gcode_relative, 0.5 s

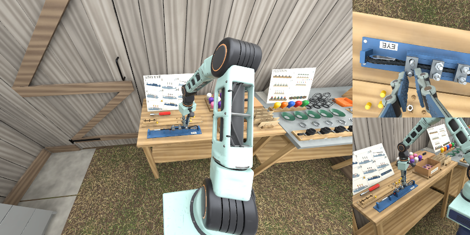R 543 -7 80, 1 0 -100, -40 92 0, 14. Base. Camera -1 126 725, 68 -8 -73, -12 -99 0

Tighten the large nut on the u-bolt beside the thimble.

G91 G1 X-0.5 Y-6.3 Z-0.3 A0.5 B0.2 C-47.5 S8.2
